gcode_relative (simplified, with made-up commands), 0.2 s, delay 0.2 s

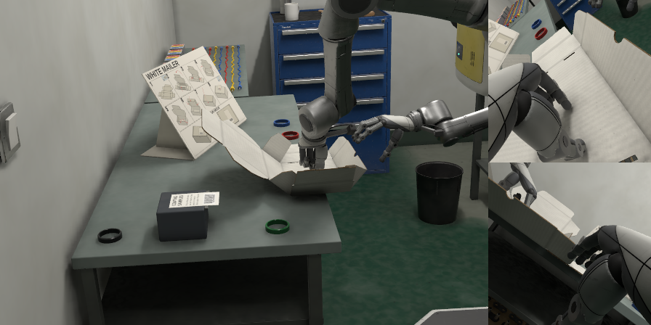R 332 -201 879, 66 12 -74, 72 15 67, 96, tips 10 -5 134, 25 108 135, 7 108 135, -11 108 131. L 524 45 899, 0 0 -100, -9 100 0, 31, tips 13 -19 134, 16 -84 135, 7 -47 81, -11 -44 71. Base. Camera 686 1708 1580, 2 -94 -35, -100 1 -6

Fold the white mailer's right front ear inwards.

T1 G91 G1 X-0.1 Y-0.9 Z-1.0 A0.0 B0.0 C0.0 S96.0
T2 G91 G1 X0.4 Y-1.7 Z-0.1 A0.0 B0.0 C0.0 S36.6
T2 M100 (thumb) 0.4 0.9 -0.2
